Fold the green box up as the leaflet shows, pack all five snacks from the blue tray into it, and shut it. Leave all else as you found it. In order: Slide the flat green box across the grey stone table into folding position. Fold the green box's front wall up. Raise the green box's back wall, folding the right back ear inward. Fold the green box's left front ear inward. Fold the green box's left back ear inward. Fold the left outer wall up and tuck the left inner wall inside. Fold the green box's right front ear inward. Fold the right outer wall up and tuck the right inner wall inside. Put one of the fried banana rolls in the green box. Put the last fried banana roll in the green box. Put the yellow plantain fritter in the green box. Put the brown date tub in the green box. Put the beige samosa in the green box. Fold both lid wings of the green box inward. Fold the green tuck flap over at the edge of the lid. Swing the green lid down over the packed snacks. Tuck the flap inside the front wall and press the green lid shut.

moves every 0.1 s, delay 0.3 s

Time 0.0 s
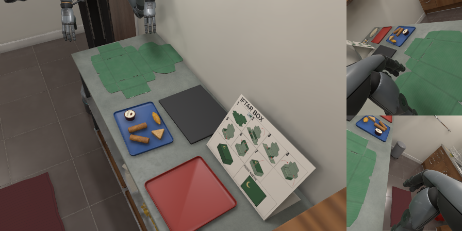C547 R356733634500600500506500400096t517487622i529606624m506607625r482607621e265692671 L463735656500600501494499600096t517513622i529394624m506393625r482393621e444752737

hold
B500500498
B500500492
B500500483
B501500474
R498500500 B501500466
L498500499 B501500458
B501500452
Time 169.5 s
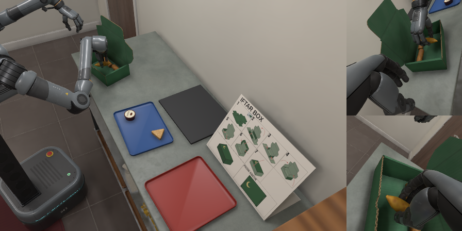C547 R395770606500600500474500597024t517525624i525566625m506566625r486564621e388744498 L350739653500600500402500521036t517479623i526427625m506427624r485427621e248719633

R500504499
hold
hold
R500500500
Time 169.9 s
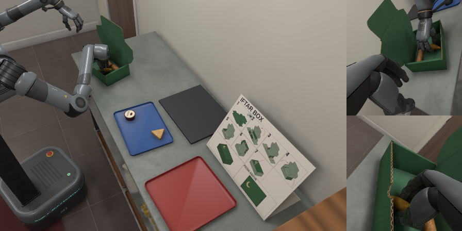C547 R395777606500600501474499597024t517526624i525566625m506566625r486564621e386746497 L350739653501600500402501521036t517479623i526427625m506427624r485427621e248719633

hold
hold
hold
R500500500
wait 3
Rt500505499i500497499m500499499
Rt500501500i500499500m500499500r500499500
Rt500499500i500501500m500501500r500501500
Rt500499500i500502500m500502500r500502500
Rt500498500i500502500m500503500r500503500
Rt500498500i500503500m500503500r500503500
Rt500495500i501507500m500505500r499507500
Rt500497500i501505500r499507500
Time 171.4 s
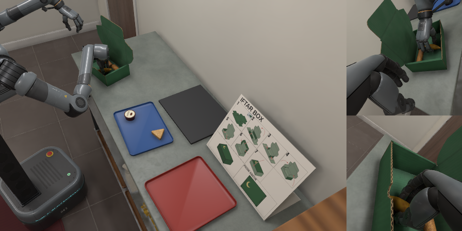C547 R395777606500600500475500597028t516523624i525568625m506568625r486566621e386746497 L350739653501600500402500521036t517479623i526427625m506427624r485427621e248719633

hold
Rr500502500
R500499500
R500494499t500501500
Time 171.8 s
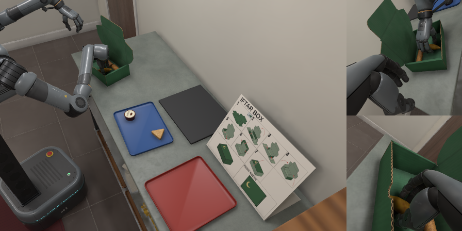C547 R395777606500600500475500597037t516520624i526573625m506573625r485573621e386746497 L350739653501600500402500521036t517479623i526427625m506427624r485427621e248719633

R501486499
R501473500
R501461500
R501454498
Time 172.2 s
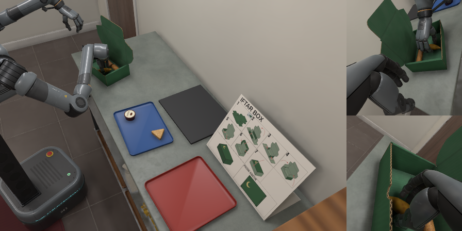C547 R395774606500600500475500597037t516520624i526573625m506573625r485574621e387745497 L350739653500600500402500521036t517479623i526427625m506427624r485427621e248719633

R506453493500502500500t500498500i500502500m500502500r500502500
R517467481500507500500t500492500i501507500m500508500r499507500
R528481469500511500500t500487500i501512500m500513500r499512500
R534492462499513501500t500484500i501515500m500515500r499514500
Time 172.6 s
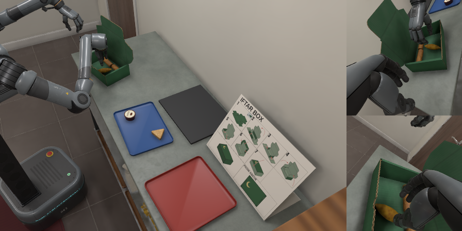C547 R396756604500600501476499597037t516520624i526574625m506574625r485574621e391740499 L350739653501600500402500521036t517479623i526427625m506427624r485427621e248719633

R535496461500514501500r499510499
R535498461500514500500
R534498461499514500500
R531499459499515500500r500501500
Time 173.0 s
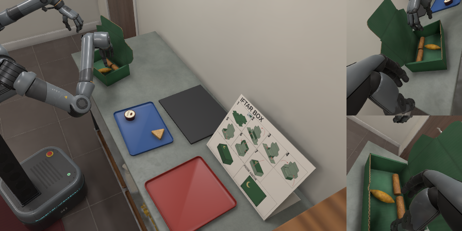C547 R410750589500600501494499600069t516504624i527589625m506590625r484589621e393739486 L351739653501600500402501521036t517479623i526427625m506427624r485427621e248719633

R527501457499516500500e490504469
R521504457499517499500
R517506458500517499500
R515507458500517500500
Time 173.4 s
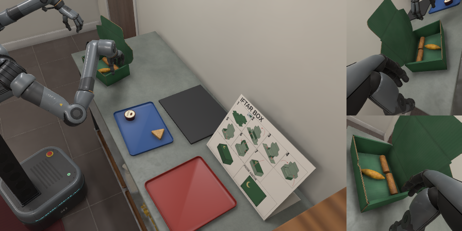C547 R424750572500600501517499599072t516502624i528591625m506591625r483591621e390740473 L350739653501600500402501521036t517479623i526427625m506427624r485427621e248719633

R515507457499518500500
R515507457499518500500
R515508458499517500500
R515507459500517500500
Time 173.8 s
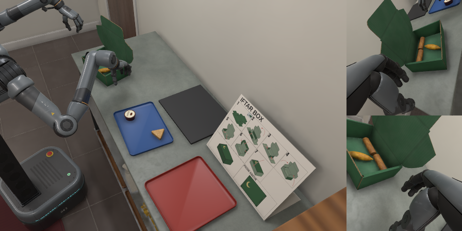C547 R431753553500600501542499591072t516502624i528591625m506591625r483591621e382742459 L350739653501600500402501521036t517479623i526427625m506427624r485427621e248719633

R515507458500518500500
R514507458499517500500
R514507459499517500500
R515507458499518500500
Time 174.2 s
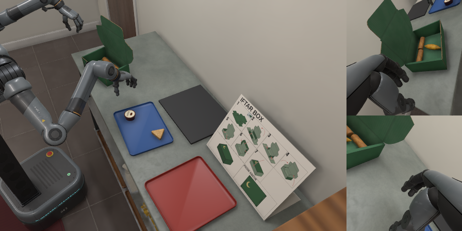C547 R438756534500600501565499576072t516502624i528591625m506591625r483591621e373744449 L350739653501600500402501521036t517479623i526427625m506427624r485427621e248719633

R514507462499516499500
R508504477499509499500
hold
hold
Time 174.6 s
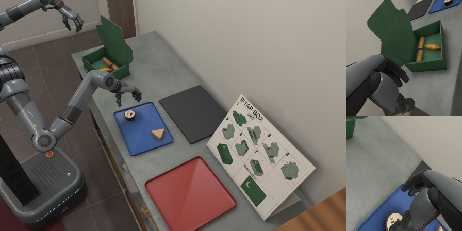C547 R444759517500600501582499557072t516502624i528591625m506591625r483591621e365745444 L350739653501600500402501521036t517479623i526427625m506427624r485427621e248719633

R500500501500500500500
hold
R500505500
R500523499
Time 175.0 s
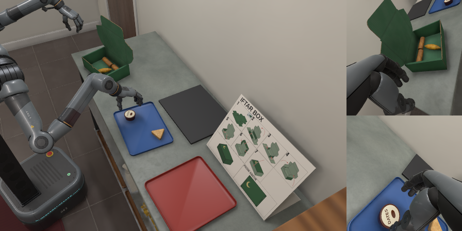C547 R445759515501600500583499555072t516502624i528591625m506591625r483591621e364745443 L350739653500600500402500521036t517479623i526427625m506427624r485427621e248719633

R500540498
R499540498
R499530499
R500516500
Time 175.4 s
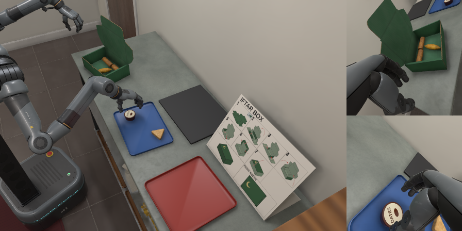C547 R445769514500600500583499555072t516502624i528591625m506591625r483591621e361747443 L350739653501600500402500521036t517479623i526427625m506427624r485427621e248719633

hold
hold
Rt500501500i500499500m500497500r500496500
Rt500503500i500497500m500495500r500495500
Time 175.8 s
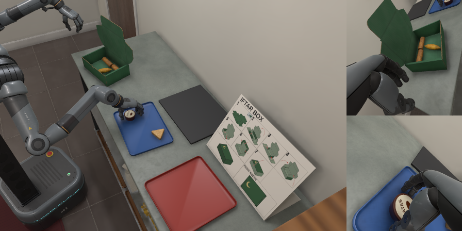C547 R445777514501600500583499555072t516502624i528591625m506591625r483591621e358748444 L350739653501600500402500521036t517479623i526427625m506427624r485427621e248719633

Rm500495500r500495500
Ri500497500m500495500r500495500
Rt500502500i500497500m500495500r500495500
Rt500502500m500495500r500495500
Rt500503500i500497500m500495500r500495500
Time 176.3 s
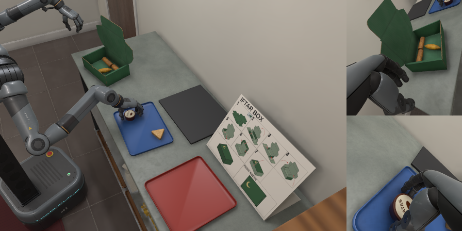C547 R445777514501600500583499555066t516505624i527588625m506586625r484586621e358748443 L350739653500600500402500521036t517479623i526427625m506427624r485427621e248719633

Ri500497500m500495500r500495500
Rt500503500i500497500m500495500r500495500
Rt500503500i500496500m500495500r500495500
Rt500503500i500496500m500495500r500495500
